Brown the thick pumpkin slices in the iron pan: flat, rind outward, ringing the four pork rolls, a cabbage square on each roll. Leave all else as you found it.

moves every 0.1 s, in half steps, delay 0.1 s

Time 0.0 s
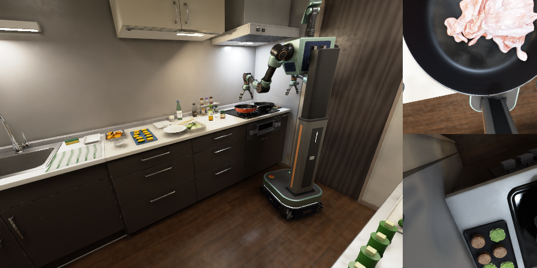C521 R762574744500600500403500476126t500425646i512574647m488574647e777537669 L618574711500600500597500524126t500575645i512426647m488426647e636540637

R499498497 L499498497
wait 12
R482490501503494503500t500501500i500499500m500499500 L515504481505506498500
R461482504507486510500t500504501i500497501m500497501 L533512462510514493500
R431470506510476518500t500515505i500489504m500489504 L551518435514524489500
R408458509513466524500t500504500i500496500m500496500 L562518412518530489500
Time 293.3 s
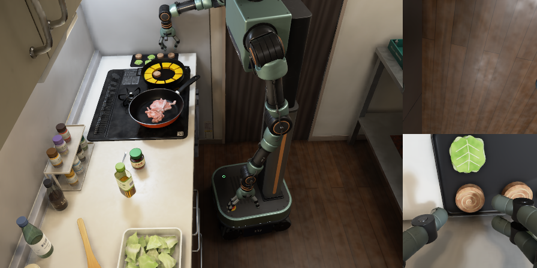C545 R438784710500599512400500502043t500469646i512529646m488529647e514704697 L533878487492599489599510513126t500575645i512426647m488426647e564746504

hold
hold
R503516506
R503534512
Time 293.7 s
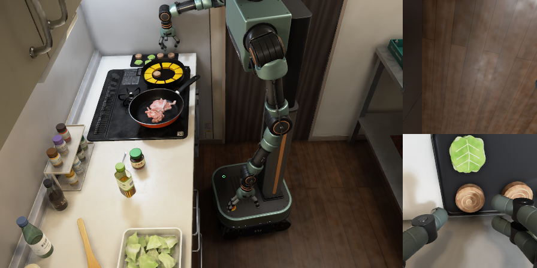C545 R438784710500599512400500502043t500469646i512529646m488529647e514704697 L533878487492599489599510513126t500575645i512426647m488426647e564746504

R503546514
R501548514
R503540508
R502530502
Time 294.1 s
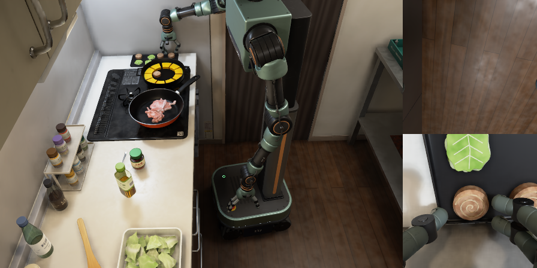C545 R438793713500599512400500502043t500469646i512529646m488529647e513712692 L533878487492599489599510513126t500575645i512426647m488426647e564746504

R502518498
R502510498
hold
hold
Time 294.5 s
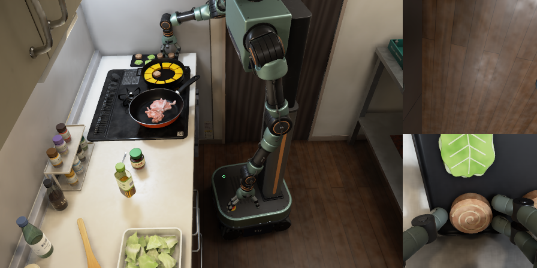C545 R438799714500599512400500502043t500469646i512529646m488529647e512716689 L533878487492599489599510513126t500575645i512426647m488426647e564746504

hold
hold
hold
Rt500501500m500499500
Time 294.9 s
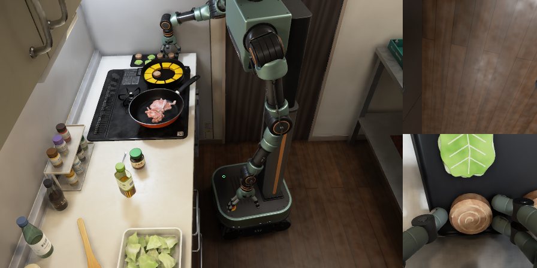C545 R438799714500599512400500502043t500469646i512529646m488529647e512716689 L533878487492599489599510513126t500575645i512426647m488426647e564746504

Rt500506500i500495500m500495500
hold
Rt500506500m500495500
Rt500502499i500499500m500499499
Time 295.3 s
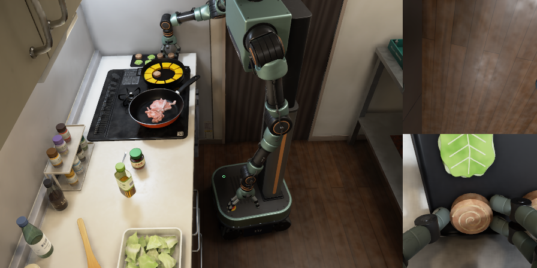C545 R438799714500599512400500502037t500473646i512526646m488527647e512716689 L533878487492599489599510513126t500575645i512426647m488426647e564746504

Rt500504498i500498499m500497499
hold
Rt500504499m500496499
Ri500497500
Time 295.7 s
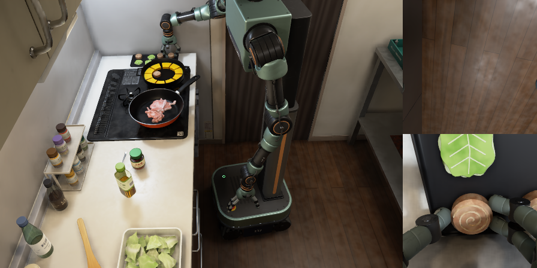C545 R438799714500599512400500502035t500474645i512526646m488526647e512716689 L533878487492599489599510513126t500575645i512426647m488426647e564746504

hold
R502494498
R502488498
R502476498
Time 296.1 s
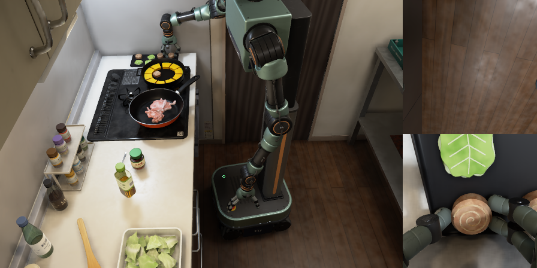C545 R438798714500599512400500502034t500474645i512525647m488526646e512716690 L533878487492599489599510513126t500575645i512426647m488426647e564746504

R502464500
R499450494502488496500
R494432485505462487500
R491420475506438481500
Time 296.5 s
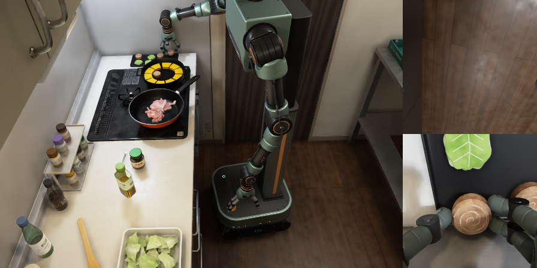C545 R438791713501599513400501498034t500474645i512525647m488525646e513711693 L533878487492599489599510513126t500575645i512426647m488426647e564746504

R490412467504426479500
R490414461502422478500
R489420455500418478500
R491432453496418478500
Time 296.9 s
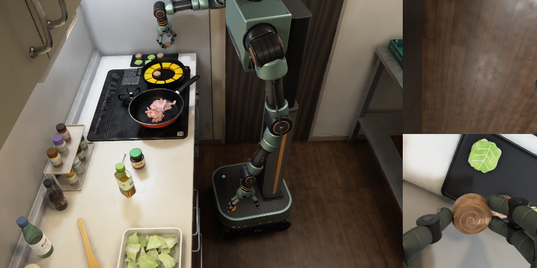C545 R436774707507598518416516449034t500475645i512525647m488525646e510705696 L533878487492599489599510513126t500575645i512426647m488426647e564746504

R488444449490418481500
R486458443486418485500
R483470439485418488500
R483482439483420492500
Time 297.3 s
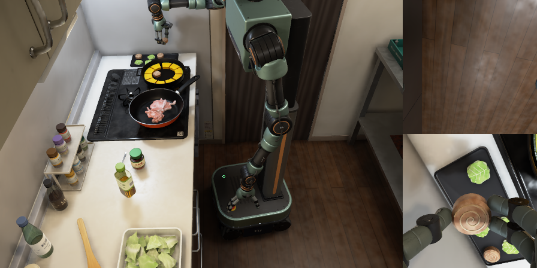C545 R433761696509598517465520408034t500475645i512525647m488525646e506706694 L533878487492599489599510513126t500575645i512426647m488426647e564746504

R483492435479418496500
R485502433480418498500
R487512431480418500500
R491518433480418504500
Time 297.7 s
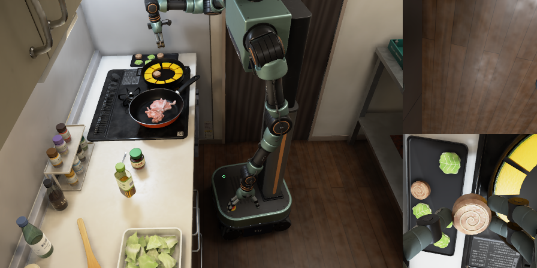C545 R429760682505600508525506403033t500475645i512525647m488525646e503712689 L533878487492599489599510513126t500575645i512426647m488426647e564746504

R497524436483420508500
R505530435483418510500
R513534438485420510500
R519530448487430511500
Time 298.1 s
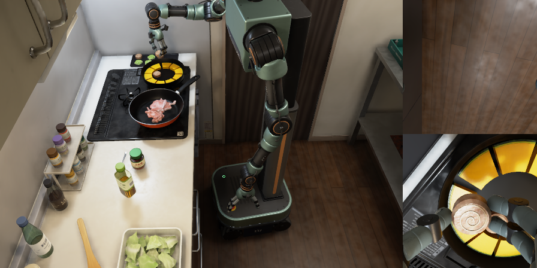C545 R427766667500600496577497437033t500475645i512525647m488525646e505718685 L533878487492599489599509513126t500575645i512426647m488426647e564746504

R518522464491448509500
R514514478494468505500
R507506489
R504500498500498502500
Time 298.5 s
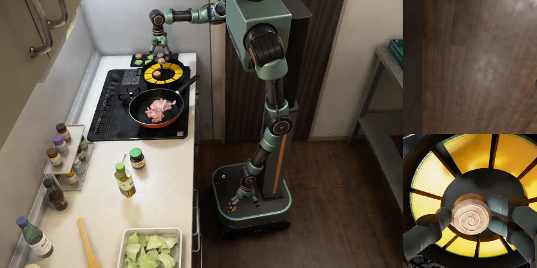C545 R430771659497599488596499473033t500475645i512525647m488525646e509721684 L533878487492599489599510513126t500575645i512426647m488426647e564746504

hold
hold
hold
hold
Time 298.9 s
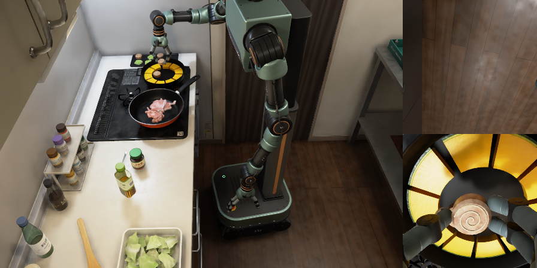C545 R431772658496599488597500474033t500475645i512525647m488525646e509721685 L533878487492599489599510513126t500575645i512426647m488426647e564746504

R504512498
R506528497
R506538495500500498500
R506538495
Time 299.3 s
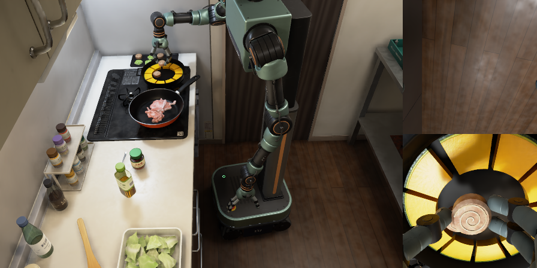C545 R431775658497599488597500474033t500475645i512525647m488525646e510722683 L533878487492599489599510513126t500575645i512426647m488426647e564746504

R504536498502500500500
R504532500
R504522500
R502512500t500502500m500499500
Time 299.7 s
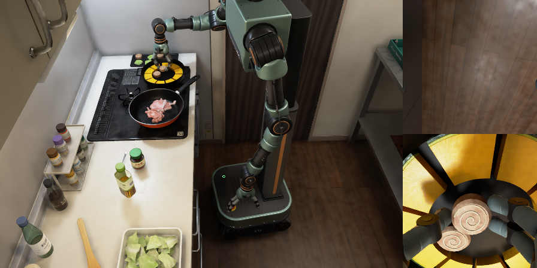C545 R431783658498599488597499474033t500475645i512525647m488525646e511727679 L533878487492599489599510513126t500575645i512426647m488426647e564746504

Rt500501500i500499500
Rt500499500i500501500m500501500
R502498498t500498500i500502500m500502500
Rt500497500i500503500m500503500
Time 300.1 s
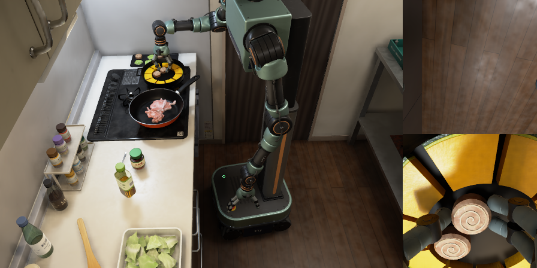C545 R431785658497599489597499474034t500474646i512525647m488526646e511728678 L533878487492599489599510513126t500575645i512426647m488426647e564746504

hold
Rm500501500
Rt500499500
hold
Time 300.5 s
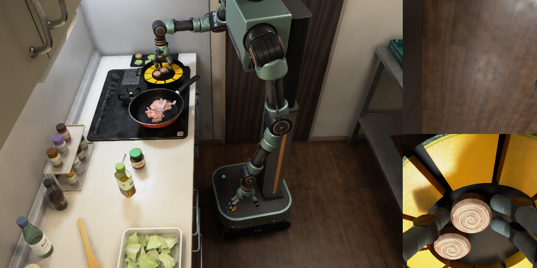C545 R431785658497599489597500474040t500471646i512528647m488528646e511728678 L533878487492599489599510513126t500575645i512426647m488426647e564746504

hold
hold
hold
hold
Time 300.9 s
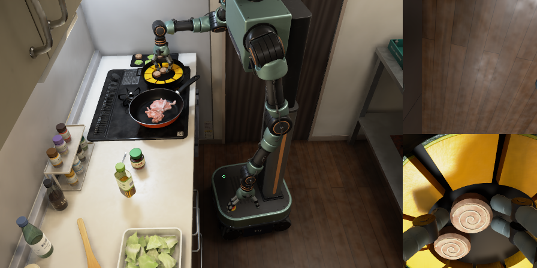C545 R431785658497599489597500474040t500471646i512528647m488528646e511728678 L533878487492599489599510513126t500575645i512426647m488426647e564746504

hold
R502490500
R502480500498500502500
R502464500
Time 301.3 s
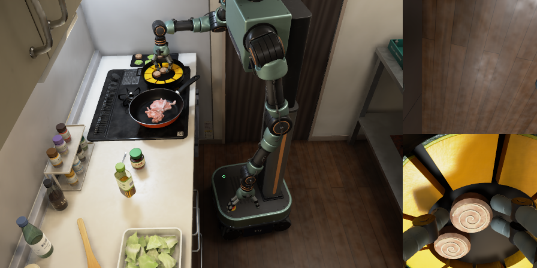C545 R431785658497599489597499474040t500471646i512528647m488528646e511728678 L533878487492599489599510513126t500575645i512426647m488426647e564746504

R502450502502504500500t500499500i500501500m500501500
R495438511508522495500
R488438521513544491500t500499500i500501500
R484452538513564491500
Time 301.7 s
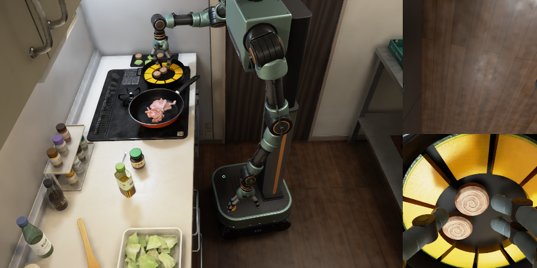C545 R431775659497600491594500467042t500470646i512529647m488529646e510723682 L533878487492599489599510513126t500575645i512426647m488426647e564746504

R483470550509578493500
R482480558507584493500
R484488560506584495500
R484494560504586498500
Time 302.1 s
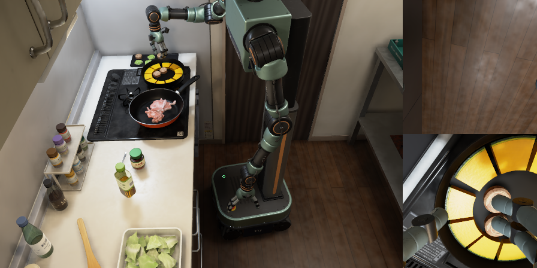C545 R427767669501600499563498422042t500470646i512529647m488529646e504719684 L533878487492599489599510513126t500575645i512426647m488426647e564746504

R486496560504584500500
R490496559504584500500
R490498559502584502500
R492500559502584502500
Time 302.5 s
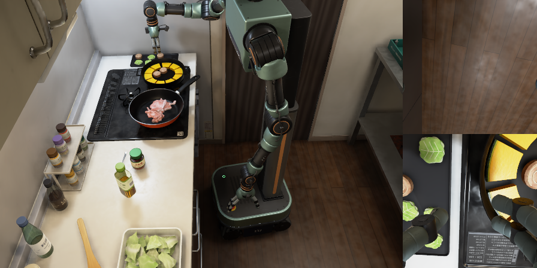C545 R423767683503600500502500400042t500470646i512529647m488529646e501715686 L533878487492599489599510513126t500575645i512426647m488426647e564746504

R494502559504586502500
R496506557506584503500
R496510557506586503500
R498518555507582505500
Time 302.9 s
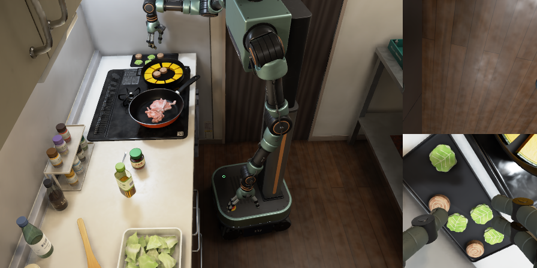C545 R421768697502600501441502419042t500470646i512529647m488529646e499712688 L533878487492599489599510513126t500575645i512426647m488426647e564746504

R499528550509584507500
R502540542511582507500
R505550530511576507500
R505548513511554505500
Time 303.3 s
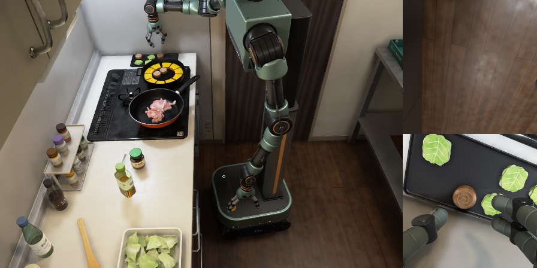C545 R421775708500600506405502470042t500470646i512529647m488529646e498712687 L533878487492599489599510513126t500575645i512426647m488426647e564746504

R504538504510530503500
R504520500506514501500
R504504498
hold
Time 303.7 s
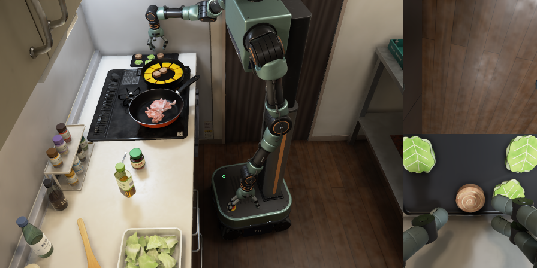C545 R421784710500599512400501498042t500470646i512529647m488529646e497716684 L533878487492599489599509513126t500575645i512426647m488426647e564746504

hold
hold
hold
hold
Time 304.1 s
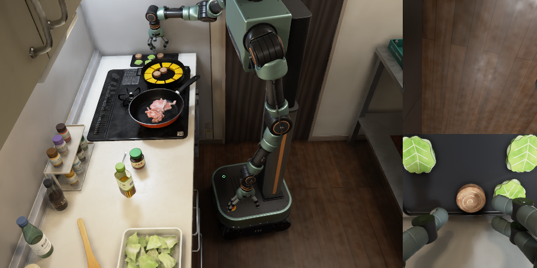C545 R421784710500599513400501498042t500470646i512529647m488529646e498716683 L533878487492599489599510513126t500575645i512426647m488426647e564746504

R503514506
R501534514
R502546516500500502500
R501546514502500502500
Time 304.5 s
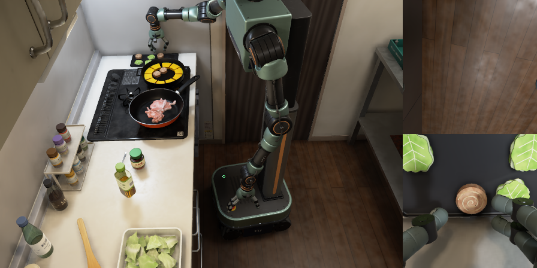C545 R421788712501599513400501498042t500470646i512529647m488529646e496717682 L533878487492599489599510513126t500575645i512426647m488426647e564746504

R503540508
R502530502
R502518500
R502508498
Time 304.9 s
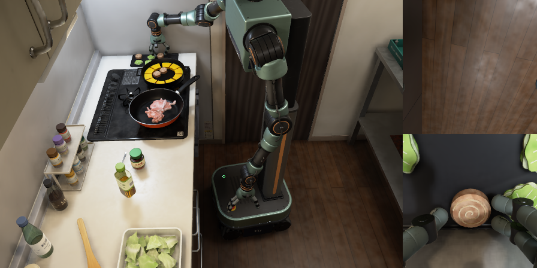C545 R421797714500599513400500498042t500470646i512529647m488529646e493719678 L533878487492599489599510513126t500575645i512426647m488426647e564746504

hold
hold
hold
hold
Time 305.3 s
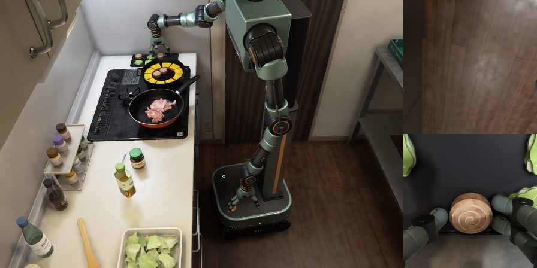C545 R421799714500599513400500498042t500470646i512529647m488529646e492720677 L533878487492599489599510513126t500575645i512426647m488426647e564746504

hold
Rt500501500i500499500m500499500
Rt500505500i500495500m500495500
hold
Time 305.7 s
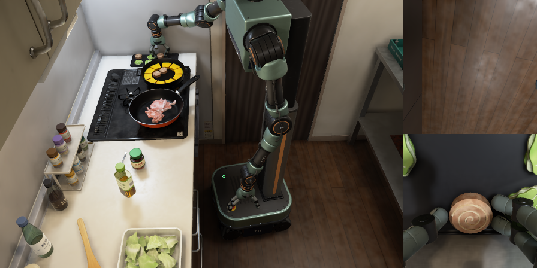C545 R421799714500599513400500498042t500470646i512529647m488529646e492720677 L533878487492599489599509513126t500575645i512426647m488426647e564746504

R502496498498500500500t500505500i500495500m500495500
Rt500502500i500499500m500499500
R502498500t500504499i500498499m500498499
R502498500
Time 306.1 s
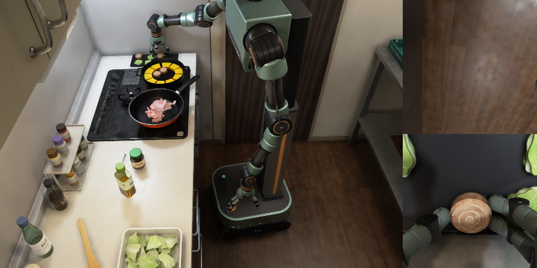C545 R421798714500599512400500498036t500473646i512526647m488526647e492719677 L533878487492599489599510513126t500575645i512426647m488426647e564746504

Rt500505499i500496499m500497499
hold
hold
hold
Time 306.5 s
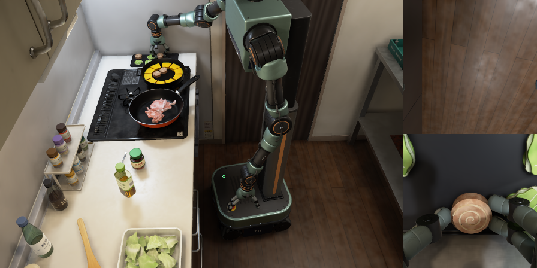C545 R421799714500599512400500498035t500474646i512525647m488526646e492719677 L533878487492599489599510513126t500575645i512426647m488426647e564746504

R502490500
R502480500
R504468498
R502456496502498500500
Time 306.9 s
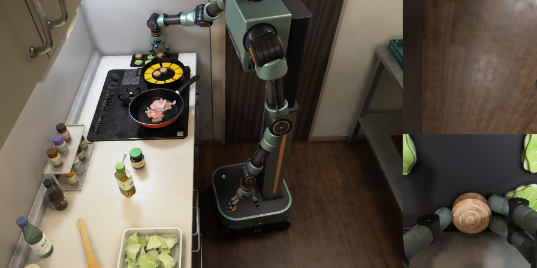C545 R421797714500599513400500498034t500474646i512525647m488525646e493719678 L533878487492599489599510513126t500575645i512426647m488426647e564746504

R499432490506488497500
R500410478510474495500
R505400451509460491500
R512408424505452487500
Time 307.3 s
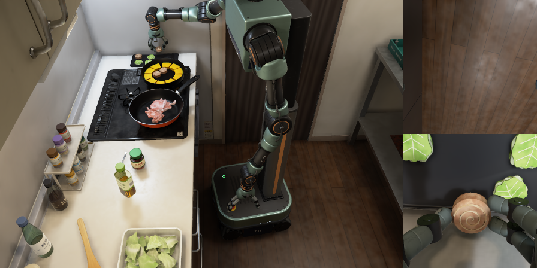C545 R421783712500599517401502488034t500475646i512525647m488525646e497716683 L533878487492599489599509513126t500575645i512426647m488426647e564746504

R522424401498446484500
R528446390494442483500
R534470384488438485500
R537488379483434490500
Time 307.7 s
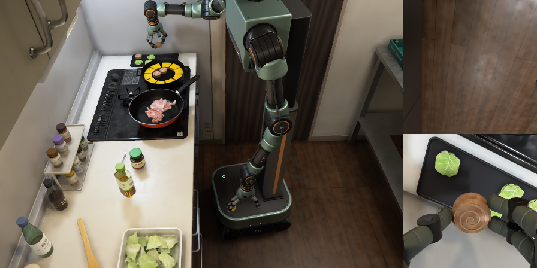C545 R425767693503598519414512450033t500475646i512525647m488525646e502716686 L533878487492599489599510513126t500575645i512426647m488426647e564746504

R540504383483430494500
R544516385484426500500
R547524394487428509500
R548524408490434515500
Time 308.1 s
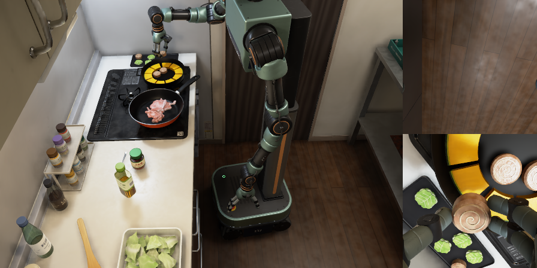C545 R433767667500600509453508412033t500475646i512525647m488525646e508721684 L533878487492599489599509513126t500575645i512426647m488426647e564746504

R541516433494450515500
R528508459495468513500
R514504480497484506500
hold
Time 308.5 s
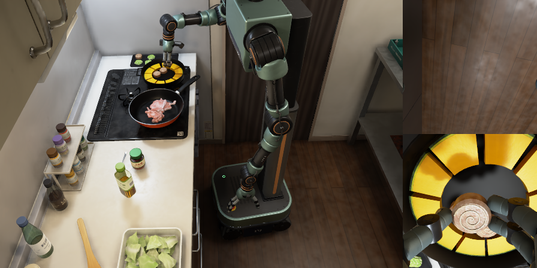C545 R441771652487599502489501401033t500475646i512525647m488525646e519722686 L533878487492599489599510513126t500575645i512426647m488426647e564746504

hold
hold
hold
hold
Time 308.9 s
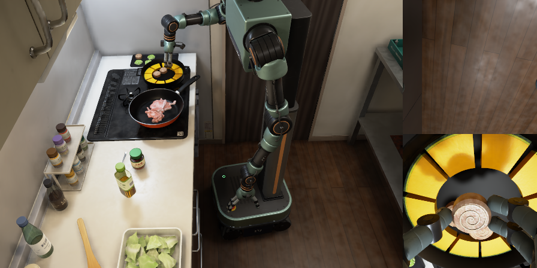C545 R442772651487599501491500400033t500475646i512525647m488525646e520721686 L533878487492599489599510513126t500575645i512426647m488426647e564746504

hold
R502498500
hold
hold
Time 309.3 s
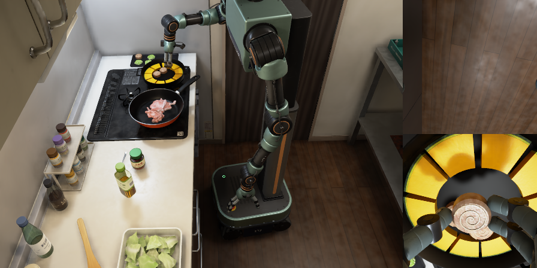C545 R442772651487599501491500400033t500475646i512525647m488525646e520721686 L533878487492599489599510513126t500575645i512426647m488426647e564746504

R502498500
hold
hold
R502514500
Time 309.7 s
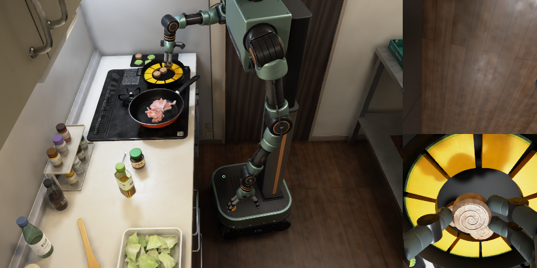C545 R442772651487599501491500400033t500475646i512525647m488525646e520721686 L533878487492599489599510513126t500575645i512426647m488426647e564746504

R502530500
R502538498
R500540498502500500500
R500538498
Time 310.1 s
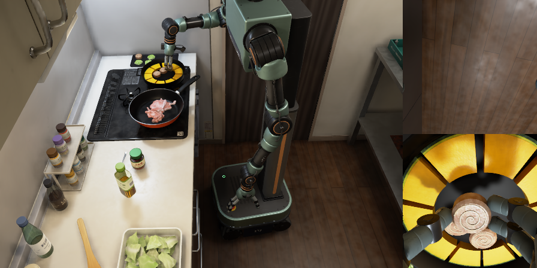C545 R442777651487599501491500400033t500475646i512525647m488525646e521725683 L533878487492599489599510513126t500575645i512426647m488426647e564746504

R502532500
R502524500
R502512500t500502499i500498500m500498500
Rt500501500i500499500m500499500
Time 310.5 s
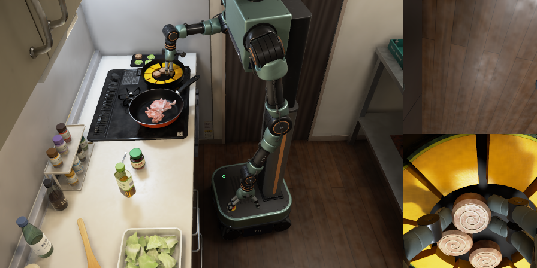C545 R442785651488599502491501400033t500475646i512525647m488525646e523730677 L533878487492599489599510513126t500575645i512426647m488426647e564746504

Rt500499500i500501500m500501500
Rt500498500i500502500m500502500
Rt500497500i500503500m500504500
Ri500503500m500503500
